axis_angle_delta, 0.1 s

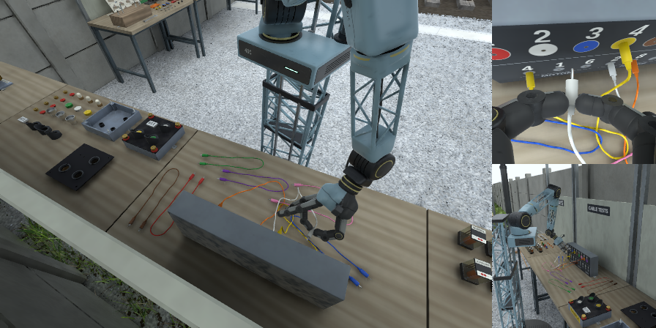R 455 490 171, 61 -8 -79, 9 -98 17, 6, tips 0 -18 159, 30 105 172, 0 11 161, -30 94 176. Camera 778 549 855, -43 -46 -78, -71 71 -3

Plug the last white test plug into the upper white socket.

position: 0.4 2.3 -1.1; rotation: -0.02 0.01 1.00 4.9; gripper: 0.0; thumb: 0.0 1.6 -1.1; index: 0.0 0.2 -0.2; middle: 0.0 -2.6 -1.8; ring: 0.0 0.0 0.0
